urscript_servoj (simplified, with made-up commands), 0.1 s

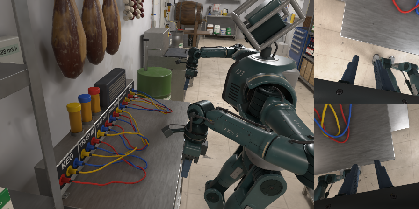R joints 89 93 -87 128 86 -84 35, 346 -385 141, 17 0 -98, 0 -100 0, 32. L joints 97 103 -93 138 87 -87 36, 286 379 142, 14 0 -99, 1 -100 0, 32. Torso joints 439. Base. Camera 273 1003 647, 16 -90 -42, -98 -19 3
right: servoj([1.5566, 1.6266, -1.5109, 2.2338, 1.5000, -1.4626, 0.6082])
right: rq_move(180)
left: servoj([1.6997, 1.7918, -1.6259, 2.4088, 1.5232, -1.5250, 0.6286])
left: rq_move(180)
set_torso([0.439])
set_base([0.000, 0.000, 0.0000])

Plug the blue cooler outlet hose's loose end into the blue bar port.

halt
